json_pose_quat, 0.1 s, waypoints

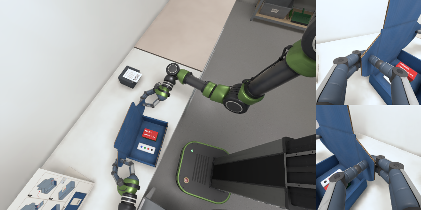R 559 -165 186, 73 62 -29, 65 -76 2, 0, tips 0 -8 143, 12 6 146, -12 9 147. L 564 152 186, 71 -64 -30, -67 -74 -1, 0, tips 0 8 143, 12 -6 146, -12 -10 146. Base. Camera 355 138 903, 16 -39 -91, -96 -29 -4
{"right": {"position": [0.559, -0.165, 0.186], "rotation": [0.199, -0.752, -0.285, -0.561], "gripper": 0.000, "thumb": [0.000, -0.008, 0.143], "index": [0.012, 0.006, 0.146], "middle": [-0.012, 0.009, 0.147]}, "left": {"position": [0.564, 0.152, 0.186], "rotation": [0.210, 0.750, -0.294, 0.554], "gripper": 0.000, "thumb": [0.000, 0.008, 0.143], "index": [0.012, -0.006, 0.146], "middle": [-0.012, -0.010, 0.146]}, "base": [0.000, 0.000, 0.000]}

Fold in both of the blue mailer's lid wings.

{"right": {"position": [0.549, -0.147, 0.185], "rotation": [0.180, -0.760, -0.246, -0.574], "thumb": [0.000, -0.001, 0.140], "index": [0.012, -0.006, 0.140], "middle": [-0.012, -0.004, 0.140]}, "left": {"position": [0.554, 0.135, 0.184], "rotation": [0.191, 0.755, -0.260, 0.571], "thumb": [0.000, 0.001, 0.140], "index": [0.012, 0.006, 0.140], "middle": [-0.012, 0.002, 0.141]}}
